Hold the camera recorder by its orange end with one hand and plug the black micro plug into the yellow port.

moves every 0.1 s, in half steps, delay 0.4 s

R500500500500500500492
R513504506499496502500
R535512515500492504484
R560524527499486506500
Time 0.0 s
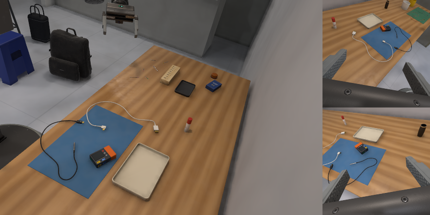C540 R420611337586550508514493401110e317598294 L476602471516549414402498481110e429596571

R580532537498482508492
R591538542498480508500
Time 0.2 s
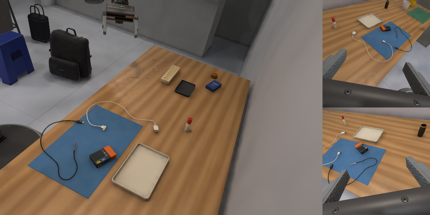C540 R421611338586551509515492401103e318598294 L476602471516549414402498481110e429596571

R593538543500478509492
R591540542501478507500
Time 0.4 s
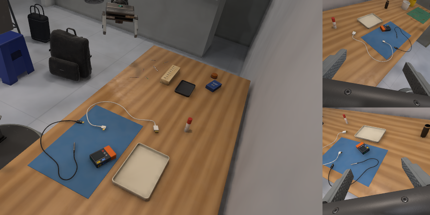C540 R426613340584552512519493402094e325601296 L476602471516549414402498481110e429596571

R591542542499480506492
R589544541499480506500
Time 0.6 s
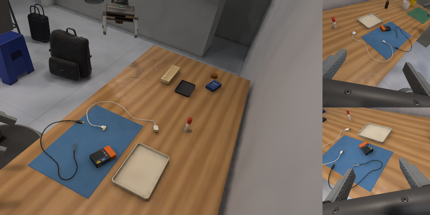C540 R435616344582555518526493404086e335606299 L476602471516549414402498481110e429596571

R589546541499478506495
R587550540501478507500
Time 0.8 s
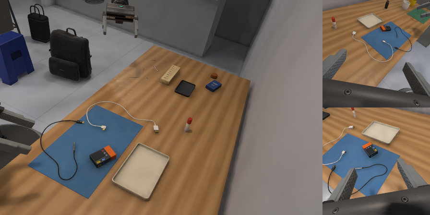C540 R444620348578557524534494406078e344609302 L476602471516549414402498481110e429596571

R584554541501478507500
R580558541501476507500
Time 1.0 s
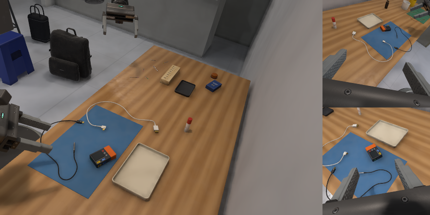C540 R453625352575559529540494409070e353612307 L476602471516549414402498481110e429596571

R575564539500474504500
R560562532500476504500
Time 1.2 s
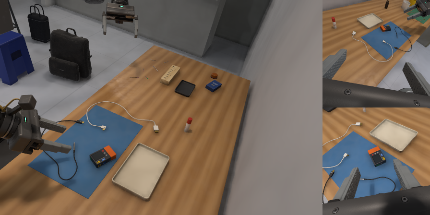C540 R461629356571561535547496412065e361613311 L476602471516549414402498481110e429596571

R544554524500480504500
R524534514501486503500
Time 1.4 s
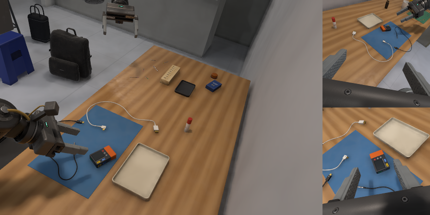C540 R469635361566562541555498416065e369613317 L476602471516549414402498481110e429596571

R509518504
hold
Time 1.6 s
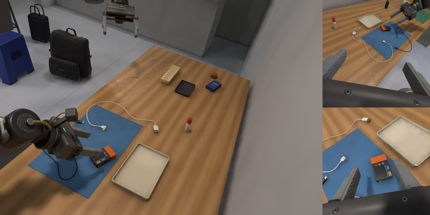C540 R476641364561563547562499422065e375612322 L476602471516549414402498481110e429596571

hold
hold
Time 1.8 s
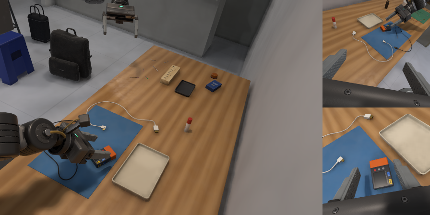C540 R479646366557564551566500425065e379611325 L476602471516549414402498481110e429596571

R507514504
R513526509
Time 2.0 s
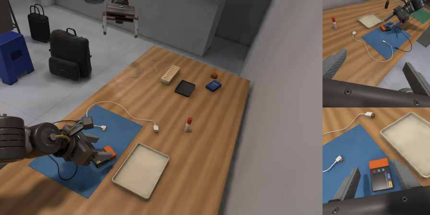C540 R479646366557564551567500426065e379611325 L476602471516549414402498481110e429596571

R518538513499502502500
R521538512
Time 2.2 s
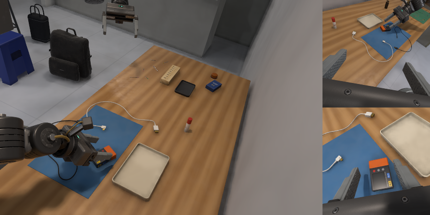C540 R479646366557564551567500426065e379611325 L476602471516549414402498481110e429596571

R515532510
R510520507
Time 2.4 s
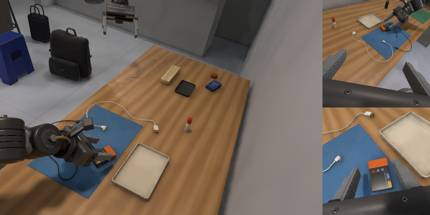C540 R480648367557564551567500426065e380611326 L476602471516549414402498481110e429596571

hold
R502504501
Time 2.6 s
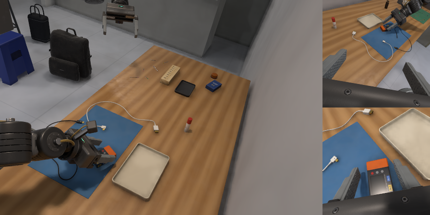C540 R482652368557565551566500425065e382612328 L476602471516549414402498481110e429596571

hold
R500500500500500500465
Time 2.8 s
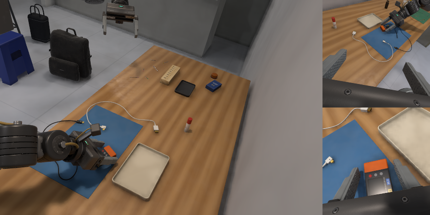C540 R483655369557565551566500425065e383613330 L476602471516549414402498481110e429596571

hold
hold
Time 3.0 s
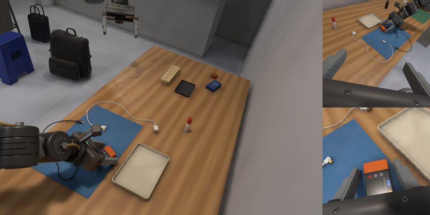C540 R484655369557565551566500425065e383613330 L476602471516549414402498481110e429596571

R500500500
hold
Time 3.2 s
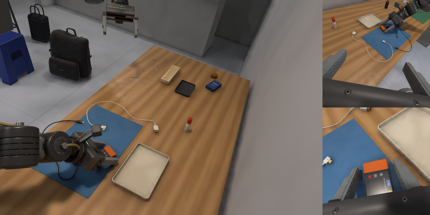C540 R484655369557565550566500425065e383613330 L476602471516549414402498481110e429596571

hold
hold
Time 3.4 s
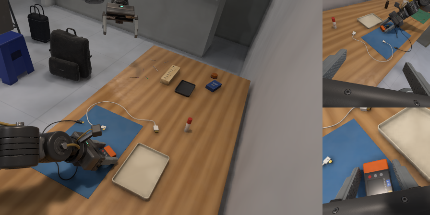C540 R484655369557565551566500425046e383613330 L476602471516549414402498481110e429596571

hold
R500490500
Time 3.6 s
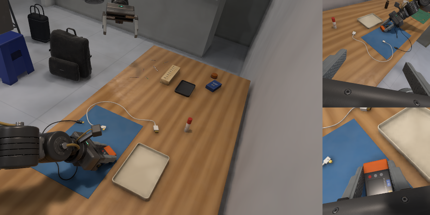C540 R484655369557565551566500425044e383613330 L476602471516549414402498481110e429596571

R501478503500502500500
R505468507500516500500
R510468516500532500500
R515478523500548500500
R517490528501558498500e491550527
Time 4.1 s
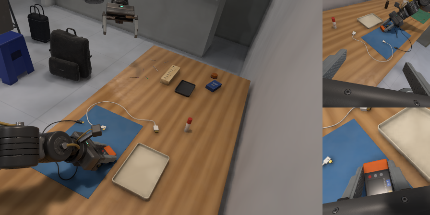C540 R484654369557565550566500425044e383612330 L476602471516549414402498481110e429596571

R518498531501564498500e499552542
R517500533500566500500
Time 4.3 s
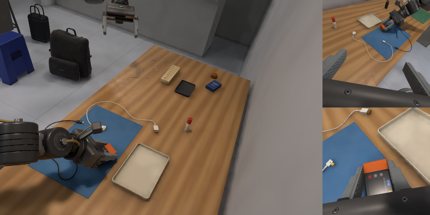C540 R484651370560565547561500421044e382614330 L476602471516549414402498481110e429596571

R516498530498568499500
R515500529498566499500 L499500502
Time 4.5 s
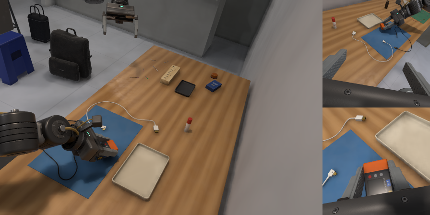C540 R486649372567565536547500412044e381618332 L476602471516549414402498481110e429596571

R512502530498566499500
R512502530500566500500 L499500497500500500494
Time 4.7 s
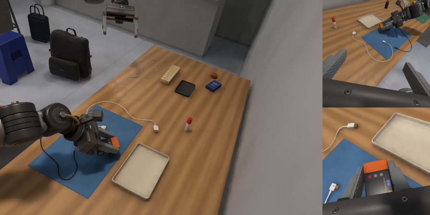C540 R488649375574564521527500404044e382622336 L476602471516549414402498481110e429596571

R510506529500562500500 L502508477504494502500
R507512528498556499500 L505516449506490505487
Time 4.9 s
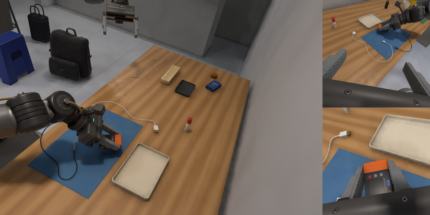C540 R489649378576564503504500400044e384625343 L476602471516549414402498481110e429596571

R503520517497536501500 L507526421512484508500
R502526505 L510534402513480509494
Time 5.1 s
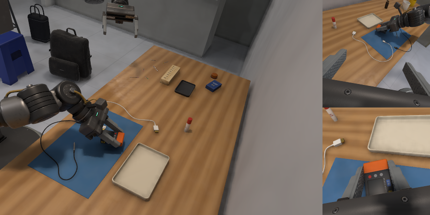C540 R491649381576564487483500402044e388625350 L476602471516549414402498481110e429596571

R501524498 L511538396513478509500
R500518500 L510536402513478509500e553494410
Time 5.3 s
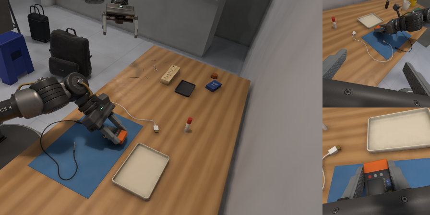C540 R492650383571564472463501407044e392624357 L476603469517550415402497479103e431597568

L507522436e534484445
R499502502500500500500 L503508475504494502500
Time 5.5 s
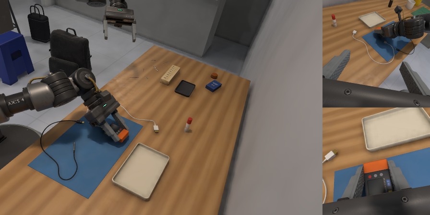C540 R492652385567564463453500412044e394623360 L477606461520554418404495473091e437599560

hold
hold
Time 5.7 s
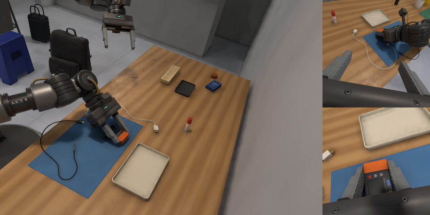C540 R492654385567564463453500412044e394623359 L478609450524558422406494466091e443599550

hold
R501502498500500500513 L500506482502496501496
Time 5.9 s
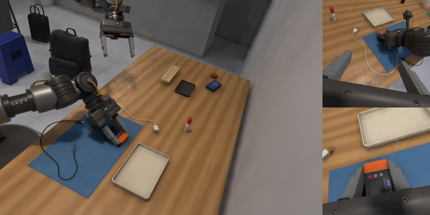C540 R492655385567564464453500412044e394623359 L479611444526561425408493462091e444597547

R498498499 L502512463505490504492e518490462
R492486503 L506520443508486506500e528482443
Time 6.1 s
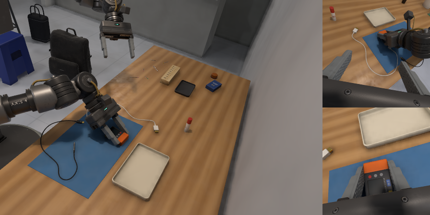C540 R492655385567564464453500412044e394623359 L479611445527561425408493462091e444597548

R482470509 L509524431510482507497e532470431
R465454516500496500500 L507526426511482505500e531476419
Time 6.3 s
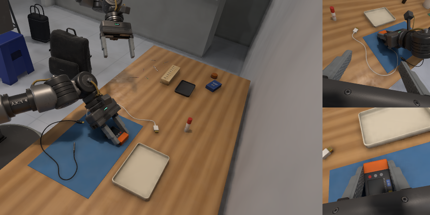C540 R492655385567564464453500412044e394623360 L479611444527561425408493461091e445597547

R448448524500490500487 L507526426509482504496e526484415
R424462528502480501500 L507528427509482504500e522478413
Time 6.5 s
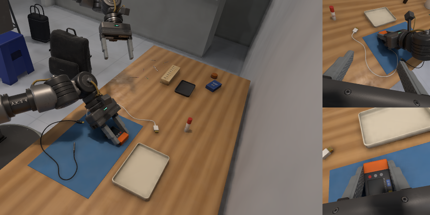C540 R492655385567564464453500412053e393623359 L479613440528562427410492458083e447596542

R405476531502470501473 L508530428509480504496e519476416
R391490531500464500500 L509530427509480504500e514480411
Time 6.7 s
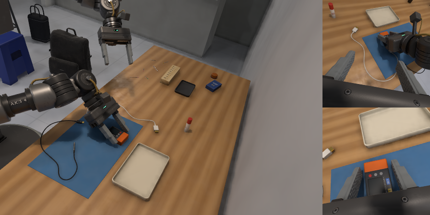C540 R490651386567564464453500412057e392625360 L480616433531566431413492452080e450593534

R388496534498462499486 L508532428509480504497
R389506535499462497500 L509532431509480504500
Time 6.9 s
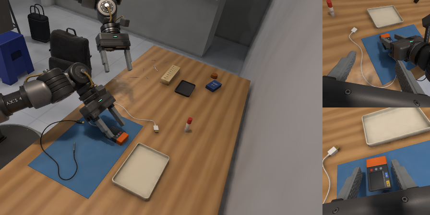C540 R484646389569564467457500410057e388631360 L481618426534568435416492447076e453592525

R392512534499462497500 L511534432507480504496
R409516527499468497500 L511538432507480504500
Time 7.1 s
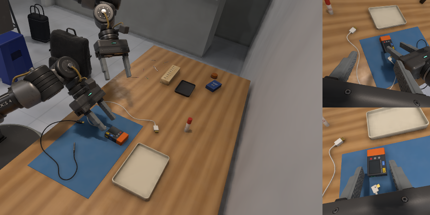C540 R474644392572565475467501406035e380641363 L482621419537571440419492441072e454589517

R430514519499476497500 L511542432507480504500
R462508510499488497500 L512544435507478504500
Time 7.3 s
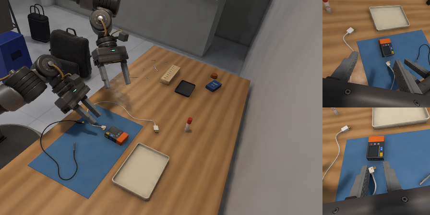C540 R463644395575564485480500402028e370652370 L483624412540573444424493436069e455589507

L515548438510476503500
L516556445510474503500
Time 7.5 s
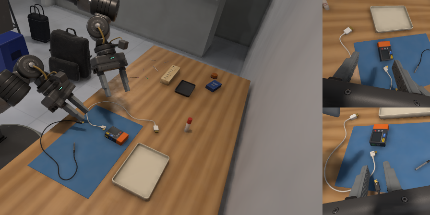C540 R453645398577564494492501400028e359660381 L484628405542575449428493431065e454589498

L515558452510474503500
L514552467508476502500
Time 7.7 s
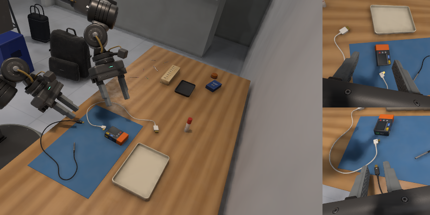C540 R447647400578563500499501400028e353662387 L485632399544577454433494426065e452589489

L511540478506480501500
L507524490
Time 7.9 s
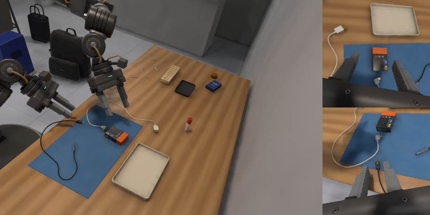C540 R446647400578562500500500400028e353662387 L487637393547579460439496421065e450589479

hold
hold
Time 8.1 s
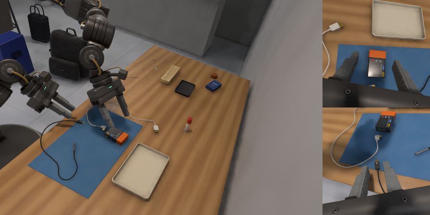C540 R446647400578563500500500400028e353662387 L488642388549580467446498416065e446589471

hold
hold
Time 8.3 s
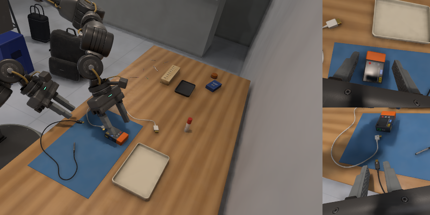C540 R446647400578563500500500400028e353662387 L489646386551581472452500412065e445590467

R508512502500502500500 L504512497
R519524503500504500500 L510526494
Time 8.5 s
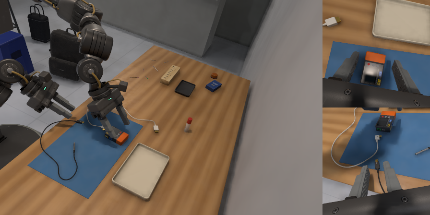C540 R446647400578563500500500400028e353662387 L490647386551581472452500412065e445590467

R528534502498506499500 L515540492
R529540501500506500500 L518540491
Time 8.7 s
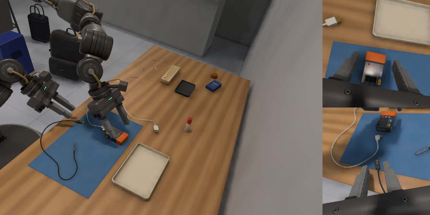C540 R446647400578563500500500400028e353662387 L490647386551581472452500412065e445590467

R521534497 L514530494
R512524499502502501500 L506518496499500497500
